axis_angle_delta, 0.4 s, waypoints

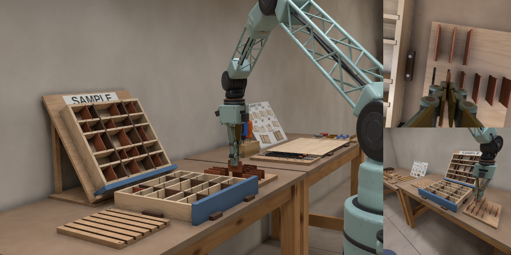R 772 -537 101, 0 0 -100, 3 -100 0, 3. Camera -177 1108 477, 58 -81 -12, -82 -58 -2

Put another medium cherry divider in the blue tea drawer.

position: 2.2 3.7 2.5; rotation: 0.54 0.84 0.02 0.4; gripper: 0.0
